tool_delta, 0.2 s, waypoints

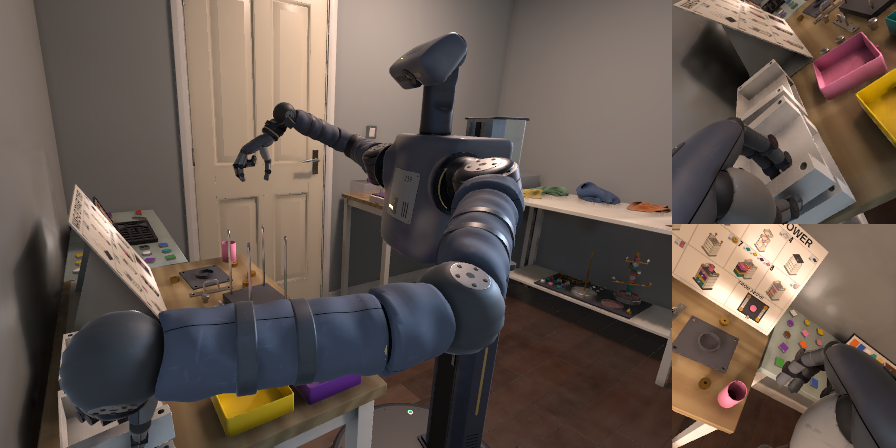R -253 169 1169, 0 100 0, -90 0 -45, 59, tips 15 10 124, 24 84 125, 6 84 125, -10 40 66, -21 39 60. L -224 357 357, -8 99 11, 59 14 -80, 13, tips 15 -34 124, 23 -62 125, 6 -62 125, -10 -41 57, -22 -41 52. Base. Camera 437, 1 26 97, 100 -3 0

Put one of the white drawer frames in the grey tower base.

R500500500500500500501t500500500i500500500m500500500r500500500l500500500 L511485470500500500487t502480492i499510497m499510495r500499499l500500499 B500500500
